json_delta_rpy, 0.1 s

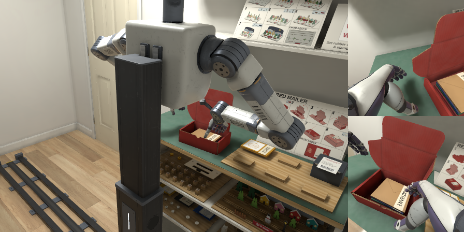R 389 21 967, -4 38 -93, 99 12 0, 84, tips 15 -3 124, 21 96 125, 4 96 125, -13 97 121, -28 97 106. L 451 298 989, 6 -47 -88, -99 -12 0, 83, tips 15 2 124, 21 -96 126, 4 -96 125, -13 -97 122, -27 -94 107. Base. Camera -679 -656 1590, 69 60 -40, 67 -74 4

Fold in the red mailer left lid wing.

{"right": {"position": {"x": 0.0, "y": 1.4, "z": -0.6}, "grip": 0.88}, "left": {"position": {"x": 2.1, "y": 0.2, "z": -0.2}}}
